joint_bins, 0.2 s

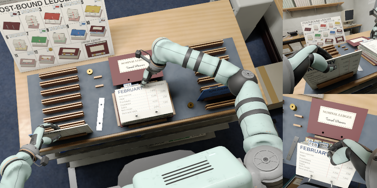R joints 63 29 -63 75 120 -95 114, 431 -3 95, -67 56 -50, 48 -19 -86, 0, tips 17 49 93, 19 57 106, 4 55 106. L joints -33 62 14 127 93 -39 30, 312 337 133, 14 -61 -78, -99 -8 -11, 13, tips 13 -27 105, 17 -52 105, 4 -53 105. Torso joints 378. Base. Camera 57 90 1132, 32 -8 -95, -21 -98 1

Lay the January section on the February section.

128 128 128 128 128 128 128 1 128 128 128 128 128 128 128 128 128 128 128 128 128 128 128 128 31 128 124 128 128 128 128 128 128 128 128 128 128 128
